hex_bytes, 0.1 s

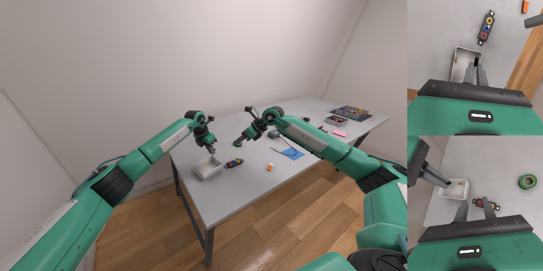R 176 402 569, -52 81 28, 59 10 80, 35. L 41 448 540, 38 92 6, 63 -21 -75, 8. Camera 578, 0 54 84, 100 0 0

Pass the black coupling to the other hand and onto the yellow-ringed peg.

8497CD7E087E85474FAE48348107F77BD8688CBFEF
